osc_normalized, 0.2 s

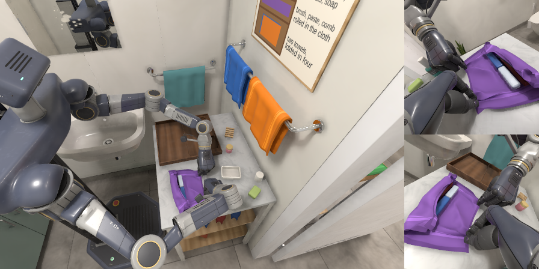R 527 -163 16, -21 0 -98, 0 100 0, 0, tips 16 36 126, 18 49 125, 6 45 63, -10 42 56, -22 42 51. L 526 -43 16, -21 -1 -98, -6 100 0, 0, tips 16 -39 126, 17 -53 126, 6 -44 64, -10 -41 57, -22 -41 52. Base. Camera 429 -530 850, 15 66 -74, 97 -23 -1

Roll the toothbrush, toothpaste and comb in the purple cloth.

[0.000, 0.000, 0.000, 0.000, 0.000, 0.000, 0.99, 0.000, 0.000, 0.000, 0.000, 0.000, 0.000, 0.000, 0.000, 0.000, 0.000, 0.000, 0.000, 0.000, 0.000, 0.000, 0.000, 0.000, 0.000, 0.000, 0.000, 0.000, 1.00, 0.000, 0.000, 0.000, 0.000, 0.000, 0.000, 0.000, 0.000, -0.006, 0.000, -0.011, -0.004, 0.000, 0.000, 0.000, 0.000, 0.000, 0.000]
